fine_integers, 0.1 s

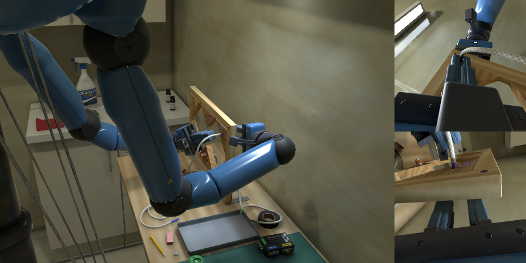R 557 -159 239, 40 89 -22, 12 19 98, 25. L 490 -105 234, -6 -88 47, 5 -47 -88, 4. Base. Camera -307 -720 731, 69 58 -43, 65 -76 2
55699,-15929,23931,5077,22223,17913,2493,49014,-10497,23440,1217,16142,-26838,450,0,0,0

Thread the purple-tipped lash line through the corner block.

55707,-15576,23887,4965,22122,17931,2493,49464,-10764,23508,1223,16154,-26830,0,8,-12,0
